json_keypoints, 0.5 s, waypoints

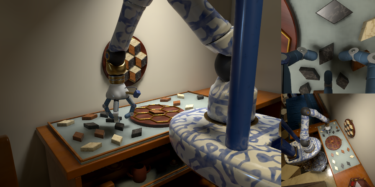R 407 207 47, 0 0 -100, 14 99 0, 47, tips 0 -32 133, 27 16 133, -27 16 133. Base. Camera -343 622 374, 79 -55 -25, -58 -82 -3
{"arm": {"points": [407.6, 206.5, 167.2, 402.3, 173.3, 47.2, 411.8, 239.9, 47.2], "thumb": [0.0, -32.1, 132.9], "index": [27.1, 15.8, 132.7], "middle": [-27.1, 15.9, 132.6]}, "base": [0.0, 0.0, 0.000]}

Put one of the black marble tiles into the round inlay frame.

{"arm": {"points": [412.1, 203.5, 135.0, 406.1, 170.6, 15.0, 417.1, 236.6, 15.0], "index": [27.2, 15.8, 132.7], "middle": [-26.5, 16.2, 132.5]}, "base": [0.1, 0.0, 0.000]}
